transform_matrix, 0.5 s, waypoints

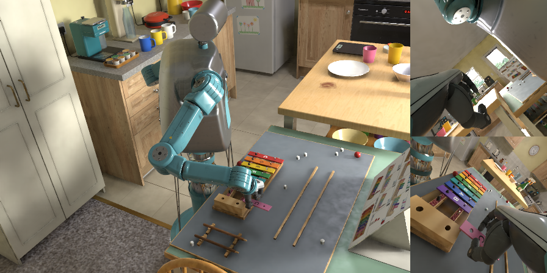R 186 -485 72, 0 -1 -100, 65 76 -1, 12, tips 17 28 107, 17 64 108, 7 45 63. L 159 321 182, 59 -49 -64, -49 41 -76, 19, tips 16 -23 106, 17 -71 108, 7 -44 74. Base. Camera 46 -1584 1098, -1 84 -54, 99 -5 -9
right matrix: -0.758 0.653 0.000 0.186 0.652 0.758 -0.009 -0.485 -0.006 -0.007 -1.000 0.072; gripper: 0.012; thumb: 0.017 0.028 0.107; index: 0.017 0.064 0.108; middle: 0.007 0.045 0.063
left matrix: -0.640 -0.494 0.589 0.159 -0.768 0.414 -0.488 0.321 -0.003 -0.765 -0.645 0.182; gripper: 0.019; thumb: 0.016 -0.023 0.106; index: 0.017 -0.071 0.108; middle: 0.007 -0.044 0.074
base: 0.000 0.000 0.000

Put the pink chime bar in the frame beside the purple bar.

right matrix: -0.822 0.570 0.002 0.124 0.570 0.822 -0.005 -0.397 -0.005 -0.003 -1.000 0.080; gripper: 0.000; thumb: 0.017 0.035 0.104; index: 0.019 0.056 0.105; middle: 0.007 0.045 0.062
left matrix: -0.640 -0.493 0.588 0.159 -0.768 0.414 -0.489 0.321 -0.002 -0.765 -0.644 0.182; gripper: 0.020
